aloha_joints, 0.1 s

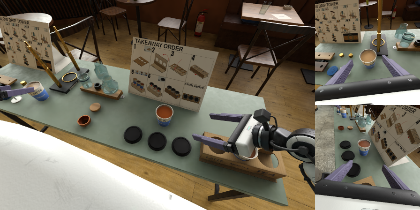R joints 21 38 -33 117 -113 63 -26, 440 -42 131, 27 73 -63, 94 -35 -1, 112. L joints 28 102 -97 61 55 38 -121, 301 823 124, 77 25 -58, 31 -95 0, 110. Torso joints 374. Base. Head 23 52. Camera 140 29 577, 57 24 -78, 39 -92 0
[0.496, 1.780, -1.689, 1.073, 0.958, 0.667, -2.103, 0.86, 0.365, 0.659, -0.576, 2.048, -1.969, 1.097, -0.460, 0.88, 0.374, 0.000, 0.000, 0.000, 0.398, 0.902]

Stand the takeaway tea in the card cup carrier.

[0.496, 1.779, -1.690, 1.070, 0.958, 0.670, -2.102, 0.86, 0.446, 0.520, -0.676, 1.987, -2.075, 1.123, -0.401, 0.88, 0.374, 0.000, 0.000, 0.000, 0.396, 0.901]
